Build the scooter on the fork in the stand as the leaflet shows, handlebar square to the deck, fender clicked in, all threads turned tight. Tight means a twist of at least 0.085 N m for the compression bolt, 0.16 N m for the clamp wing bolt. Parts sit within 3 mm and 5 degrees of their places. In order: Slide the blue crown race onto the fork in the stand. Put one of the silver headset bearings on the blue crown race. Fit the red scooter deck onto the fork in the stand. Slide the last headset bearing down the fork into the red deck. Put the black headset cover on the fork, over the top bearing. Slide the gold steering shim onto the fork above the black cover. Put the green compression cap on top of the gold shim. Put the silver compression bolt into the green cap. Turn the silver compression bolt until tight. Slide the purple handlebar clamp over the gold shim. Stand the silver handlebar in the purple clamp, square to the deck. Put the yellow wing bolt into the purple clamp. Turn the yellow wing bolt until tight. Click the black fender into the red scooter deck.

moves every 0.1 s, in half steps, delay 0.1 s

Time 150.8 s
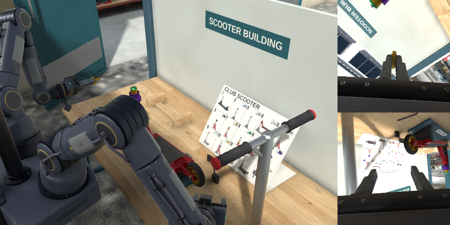C533 R528693421523546586403500525070e476601393 L412673584584500554461569561008e350598569

B472455506
B475460505
B478465504
B483471503
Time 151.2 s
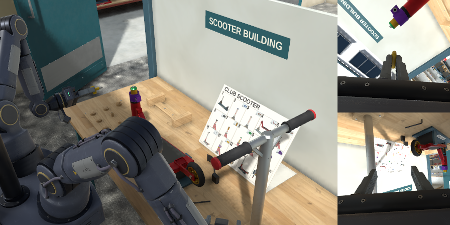C533 R534693402521546586403500524070e483601372 L416673563583500555460569560008e355598546

B487478503
B491485502
B494491501
hold
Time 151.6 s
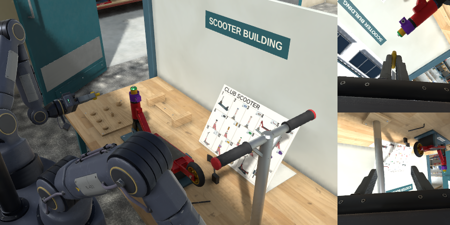C533 R538693392520546587403500523070e487601362 L419673551583500556460569560008e357598535

hold
hold
hold
hold
